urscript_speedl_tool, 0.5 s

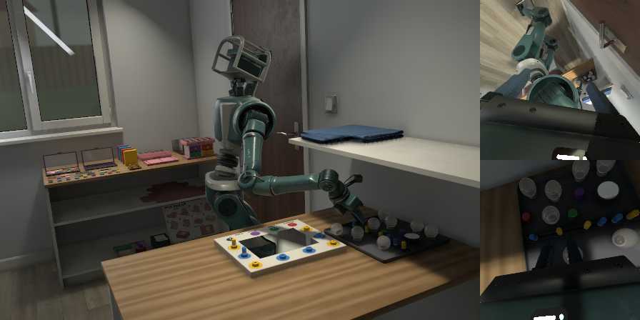R 396 545 1431, 57 78 26, 43 -1 -90, 24. L 10 200 2353, 22 81 -54, 89 -40 -23, 110. Base. Camera 618, -1 21 98, 100 6 0

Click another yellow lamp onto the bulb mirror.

speedl(in_tool([-0.007, -0.003, 0.030, 0.02, -0.01, -0.01]), a=5) # right
rq_move(201) # right
speedl(in_tool([0.000, 0.000, 0.000, 0.00, 0.00, 0.00]), a=5) # left
rq_move(0) # left
set_base([0.000, 0.000, 0.000])
